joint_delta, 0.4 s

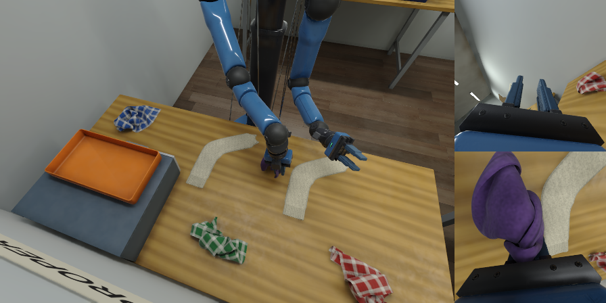R joints -41 48 52 8 -91 42, 549 232 76, 2 21 -98, 0 98 21, 17. L joints 24 -7 109 44 15 66, 532 459 236, 76 53 37, 51 -13 -85, 31. Torso joints 628. Base. Camera 1004 201 885, -50 -21 -84, -33 94 -4

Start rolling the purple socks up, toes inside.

R485532410430489508496 L500500500499500501500 B500500500
